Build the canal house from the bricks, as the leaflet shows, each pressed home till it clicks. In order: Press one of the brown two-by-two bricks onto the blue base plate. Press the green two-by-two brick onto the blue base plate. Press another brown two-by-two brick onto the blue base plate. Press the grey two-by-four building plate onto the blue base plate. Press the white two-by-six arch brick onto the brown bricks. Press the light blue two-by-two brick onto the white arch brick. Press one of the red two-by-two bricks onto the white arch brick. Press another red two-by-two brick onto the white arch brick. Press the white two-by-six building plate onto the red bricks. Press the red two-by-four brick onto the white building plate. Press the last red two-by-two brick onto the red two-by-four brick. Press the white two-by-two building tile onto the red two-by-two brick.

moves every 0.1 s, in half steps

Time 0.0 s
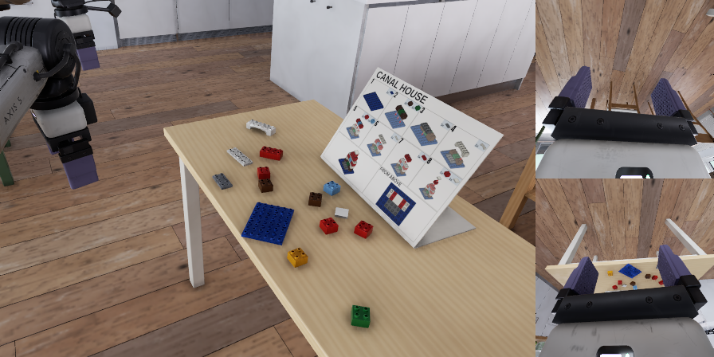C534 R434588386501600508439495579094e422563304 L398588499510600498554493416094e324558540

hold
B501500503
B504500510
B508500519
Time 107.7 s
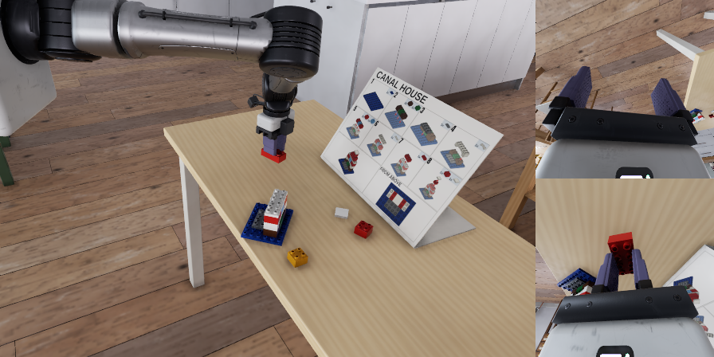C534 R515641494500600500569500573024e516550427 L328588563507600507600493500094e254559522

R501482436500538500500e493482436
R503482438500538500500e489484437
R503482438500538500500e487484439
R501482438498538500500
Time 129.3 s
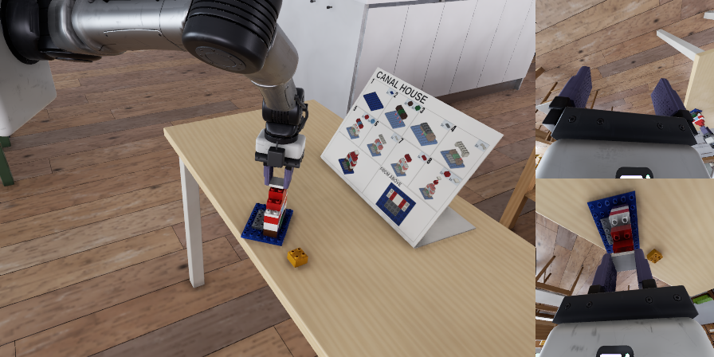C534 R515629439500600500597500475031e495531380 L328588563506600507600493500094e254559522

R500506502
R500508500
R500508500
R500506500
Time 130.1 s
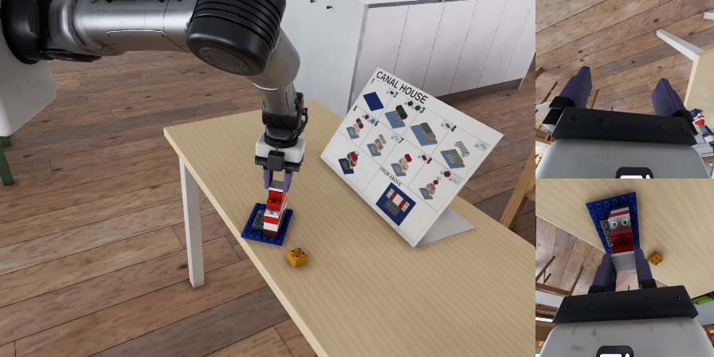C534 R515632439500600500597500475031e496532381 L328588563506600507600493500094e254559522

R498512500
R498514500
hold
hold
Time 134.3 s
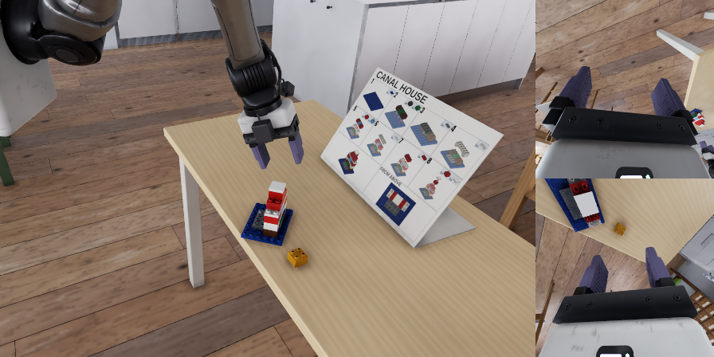C534 R516605422535593495590464476060e477494384 L328588563506600507600493500094e254559522

done
